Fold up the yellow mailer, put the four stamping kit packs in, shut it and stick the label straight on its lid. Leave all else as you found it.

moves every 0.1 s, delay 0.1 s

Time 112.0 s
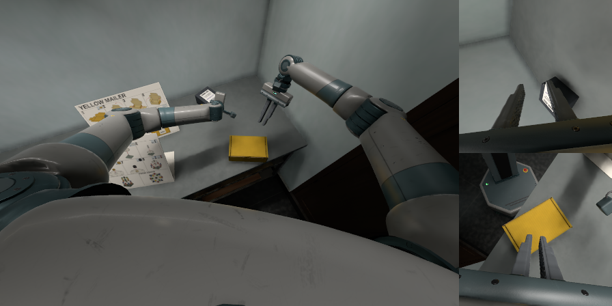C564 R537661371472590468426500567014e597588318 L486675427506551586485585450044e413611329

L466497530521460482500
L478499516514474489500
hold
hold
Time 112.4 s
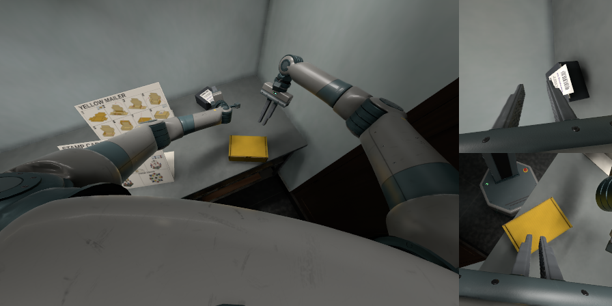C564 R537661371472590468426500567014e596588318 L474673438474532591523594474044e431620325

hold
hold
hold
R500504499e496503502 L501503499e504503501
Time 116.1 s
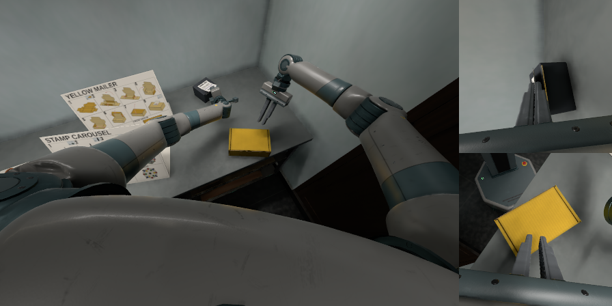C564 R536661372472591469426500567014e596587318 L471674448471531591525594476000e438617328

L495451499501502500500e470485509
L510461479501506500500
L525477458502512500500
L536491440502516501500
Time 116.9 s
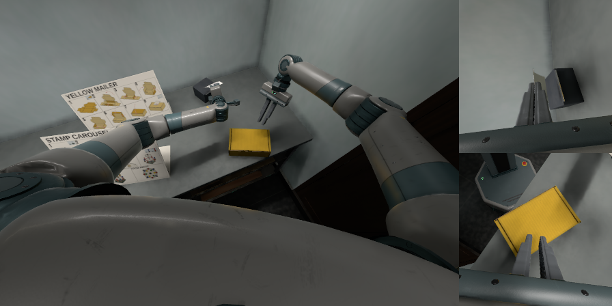C564 R537661372472591469426500567014e596587319 L481657429489529595519594473000e416618324

L546501427502518500500e486513481
L546501426502518500500e490513482
L546501427502518500500e493513483
L546502426502518501500e496513484
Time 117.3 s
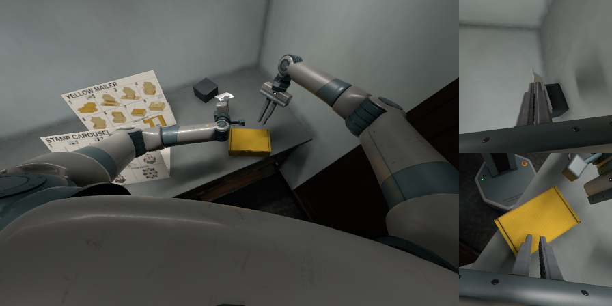C564 R537661372472591469426500567014e596587319 L495657406508527596513595472000e410622318

L545501426503518501500e498513485
L545501426502518500500e501513485
L545500426502518500500e503513486
L545500426502518500500e506513486
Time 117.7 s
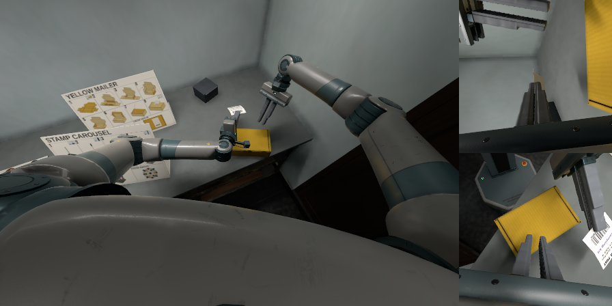C564 R537661372472591469426500567014e596587319 L510658383527525593506596472000e409626313

L544502429502518500500e508513487
L536514444502515500500e509512488
L526524463501511500500e509510490
L515523481
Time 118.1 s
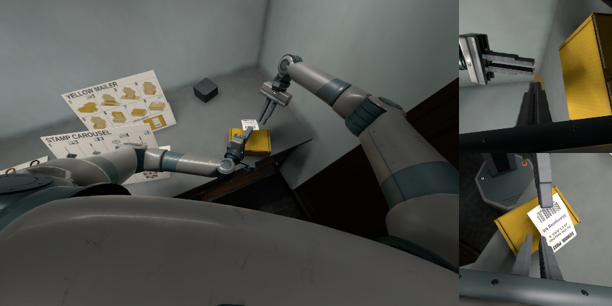C564 R537661373472591469426500567014e596587319 L525659360545524586501596473000e411630308

hold
R500499499
hold
hold
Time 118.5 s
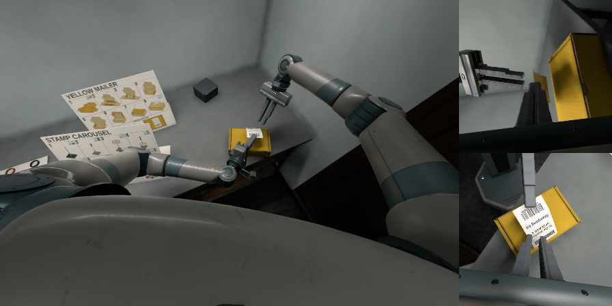C564 R537661373472591469426500567014e596587319 L528665356549523584500596474000e413632306

hold
L500499499
R497504498 L500502497
R491512497 L501508494501501500500
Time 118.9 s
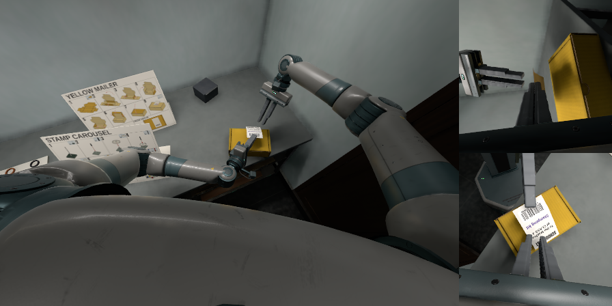C564 R537661373472591469426500567014e596587319 L528665356549523584500596473000e412632306

R485520496 L501514492
R481524495 L500518494
R481526495 L500520494
R482527495 L500521493
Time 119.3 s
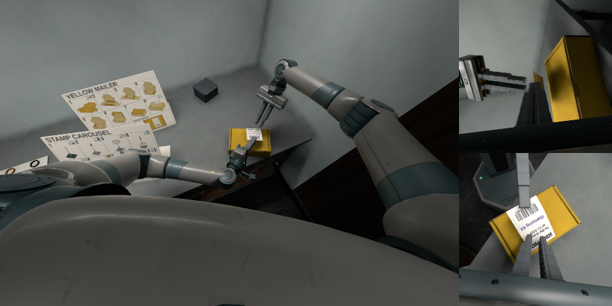C564 R533666372472591469426500567014e593590319 L529669354550523584499597474000e413634304

R487528496 L500523491e505506493
R492529497 L500524490e506506493
R496529498 L500520492
R499524499
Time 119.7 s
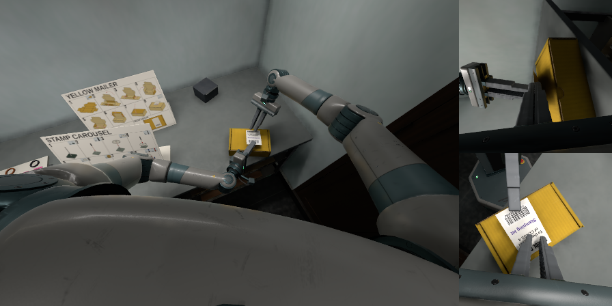C564 R528676371472591469426500567014e587595319 L529676352550522584499597474000e414636301

R499517499
R500509499
hold
hold
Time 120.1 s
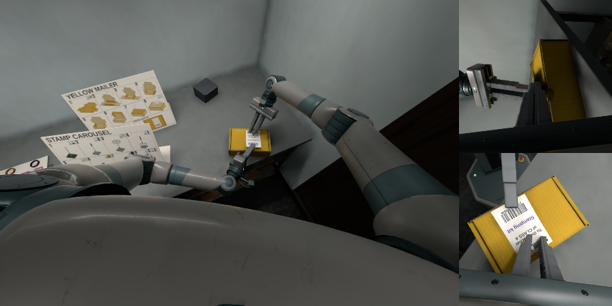C563 R528682371471591469426500567014e584597319 L529680351550522584499597474000e415637301

hold
hold
L500497499500500500512
L499495498
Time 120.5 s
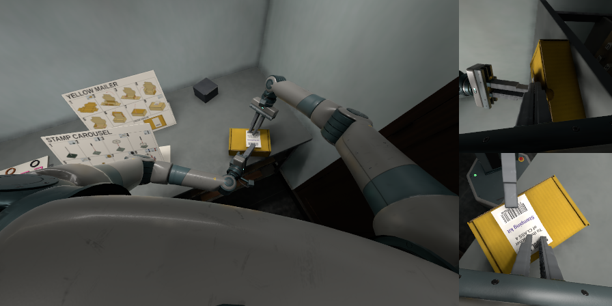C563 R528682371472591469426500567014e583597319 L529680351550523584499597474000e415637301

L499495492
L499496485
L499498481
L498498481
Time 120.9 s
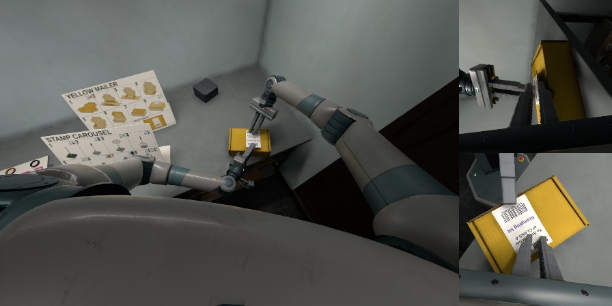C563 R528682371471591469426500567014e583597319 L529678349550523584499597474012e415637300

R500499499 L494495479
R500494496 L489491476e489501493
R499493480 L486489474
R499494465e533505486 L484487472500500500500
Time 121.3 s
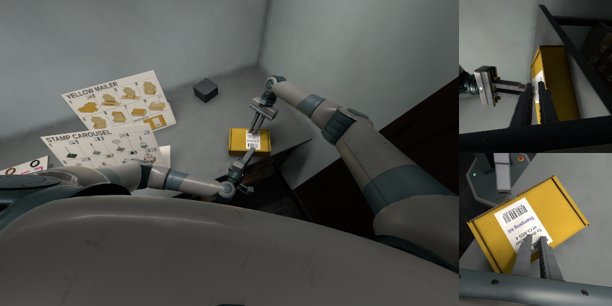C563 R528682371471591469426500567014e584597318 L527677343550523584499597474012e413638297

R500501466 L484486472
R500508478 L485486473
R500509491 L489490481
R499505497
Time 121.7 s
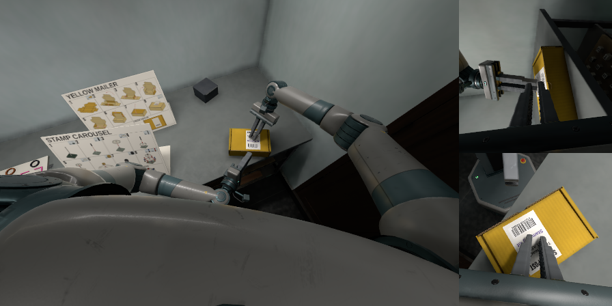C563 R527682362472591470426500567014e593599314 L522673334550523583499596474012e407638293

R499496499
R499490495
R499490480
R499494466
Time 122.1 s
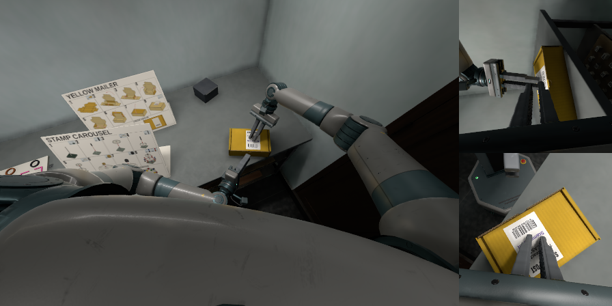C564 R527682361472591469426500567014e593600314 L520672331550523584499597474012e406638292

R500504466
R499511479
R500511492
hold
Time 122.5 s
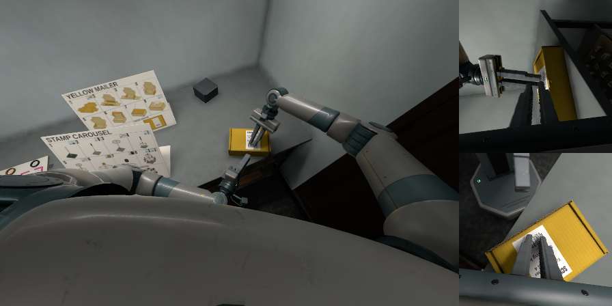C563 R527682352472591470426499567014e600602310 L520672332550523584499597474012e405638292

hold
hold
R501485499500500500536 L500500499500500500538
R504467499
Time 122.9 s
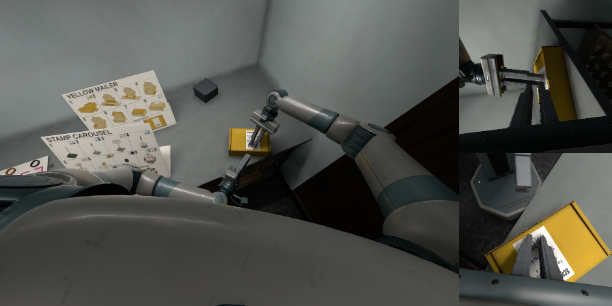C563 R527683352471591469426500567014e600602310 L520672332550523584499597474012e406638292

R511451501 L500499499
R519446501e524472504
R525447501
R526450501
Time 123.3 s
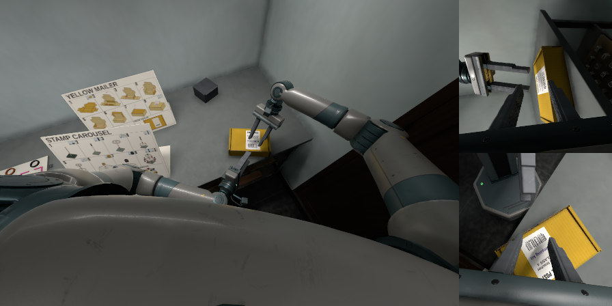C564 R530671352472591469426500567050e605597309 L520672331550523584499597474050e406638292

R520464501
hold
R503492499
hold
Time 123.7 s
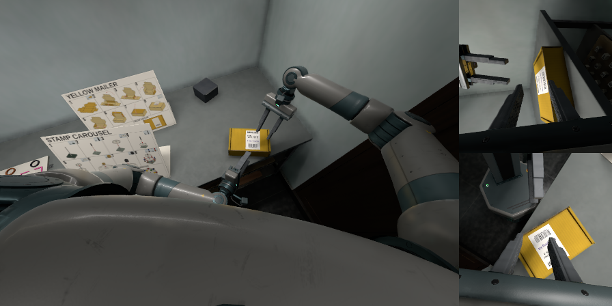C563 R537658353471591469426499567050e612590310 L520672331550523584499597474050e405638292

hold
hold
hold
R500500499
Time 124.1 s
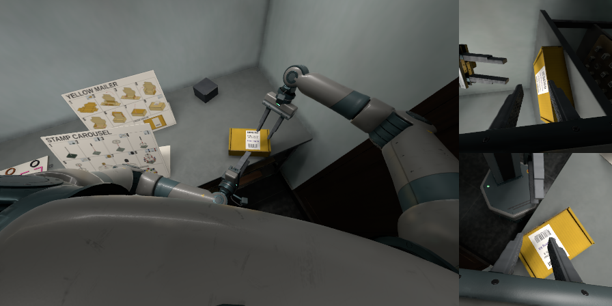C564 R537657353471591469426500567050e612590310 L520672331550523584499597474050e406638292

hold
hold
hold
hold
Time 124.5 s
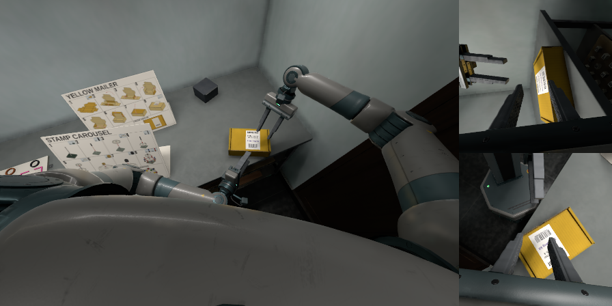C564 R537657353471591469426500567050e612590310 L520672331550523584499597474050e406638292

hold
hold
hold
hold
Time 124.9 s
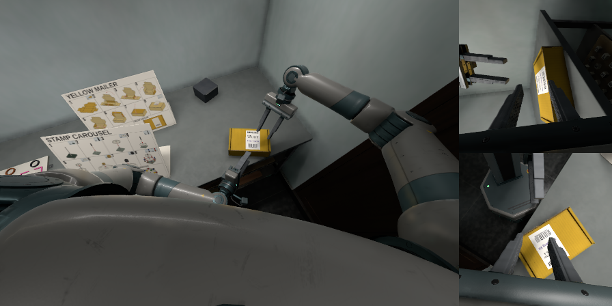C564 R537657353471591469426500567050e612590310 L520672331550523584499597474050e406638292

done
